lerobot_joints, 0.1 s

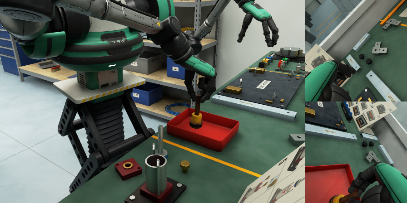R joints 112 21 -109 120 69 -44 54, 342 112 145, -1 0 -100, 53 85 0, 5, tips 15 34 124, 24 55 125, 6 54 126, -10 42 56, -22 41 51. L joints -14 52 61 130 74 -103 6, 316 447 258, 1 0 -100, -100 0 -1, 96, tips 15 12 123, 21 -106 124, 4 -106 125, -12 -107 122, -28 -104 102. Torso joints 318. Base. Camera 777 -443 435, -69 60 -40, 66 75 -2
{"right_j1.pos": 112.2, "right_j2.pos": 20.6, "right_j3.pos": -109.3, "right_j4.pos": 120.1, "right_j5.pos": 69.1, "right_j6.pos": -44.0, "right_j7.pos": 54.2, "right_grip.pos": 5, "right_thumb_x.pos": 15.2, "right_thumb_y.pos": 34.0, "right_thumb_z.pos": 124.0, "right_index_x.pos": 23.9, "right_index_y.pos": 54.5, "right_index_z.pos": 125.1, "right_middle_x.pos": 5.5, "right_middle_y.pos": 54.0, "right_middle_z.pos": 125.6, "right_ring_x.pos": -10.4, "right_ring_y.pos": 42.0, "right_ring_z.pos": 56.4, "right_little_x.pos": -21.9, "right_little_y.pos": 41.5, "right_little_z.pos": 51.2, "left_j1.pos": -14.3, "left_j2.pos": 52.4, "left_j3.pos": 60.6, "left_j4.pos": 130.3, "left_j5.pos": 73.7, "left_j6.pos": -102.9, "left_j7.pos": 6.0, "left_grip.pos": 100, "left_thumb_x.pos": 15.1, "left_thumb_y.pos": 12.0, "left_thumb_z.pos": 123.1, "left_index_x.pos": 21.1, "left_index_y.pos": -105.7, "left_index_z.pos": 124.2, "left_middle_x.pos": 4.0, "left_middle_y.pos": -106.2, "left_middle_z.pos": 125.3, "left_ring_x.pos": -12.5, "left_ring_y.pos": -106.9, "left_ring_z.pos": 121.5, "left_little_x.pos": -28.1, "left_little_y.pos": -104.4, "left_little_z.pos": 102.2, "t1.pos": 318.1, "forward.pos": 0.0, "left.pos": 0.0, "turn_left.pos": 0.0}

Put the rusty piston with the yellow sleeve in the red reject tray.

{"right_j1.pos": 107.9, "right_j2.pos": 14.1, "right_j3.pos": -111.1, "right_j4.pos": 116.8, "right_j5.pos": 61.4, "right_j6.pos": -43.1, "right_j7.pos": 59.5, "right_grip.pos": 0, "right_thumb_x.pos": 15.4, "right_thumb_y.pos": 45.1, "right_thumb_z.pos": 120.7, "right_index_x.pos": 22.5, "right_index_y.pos": 49.5, "right_index_z.pos": 123.1, "right_middle_x.pos": 5.4, "right_middle_y.pos": 47.3, "right_middle_z.pos": 122.4, "right_ring_x.pos": -10.6, "right_ring_y.pos": 42.2, "right_ring_z.pos": 56.3, "right_little_x.pos": -21.4, "right_little_y.pos": 41.3, "right_little_z.pos": 51.3, "left_j1.pos": -14.4, "left_j2.pos": 52.2, "left_j3.pos": 60.5, "left_j4.pos": 130.4, "left_j5.pos": 73.7, "left_j6.pos": -102.9, "left_j7.pos": 6.0, "left_grip.pos": 100, "left_thumb_x.pos": 15.1, "left_thumb_y.pos": 12.0, "left_thumb_z.pos": 123.1, "left_index_x.pos": 21.1, "left_index_y.pos": -105.7, "left_index_z.pos": 124.2, "left_middle_x.pos": 4.0, "left_middle_y.pos": -106.2, "left_middle_z.pos": 125.3, "left_ring_x.pos": -12.5, "left_ring_y.pos": -106.9, "left_ring_z.pos": 121.5, "left_little_x.pos": -28.1, "left_little_y.pos": -104.4, "left_little_z.pos": 102.2, "t1.pos": 319.0, "forward.pos": 0.1, "left.pos": 0.1, "turn_left.pos": 0.0}
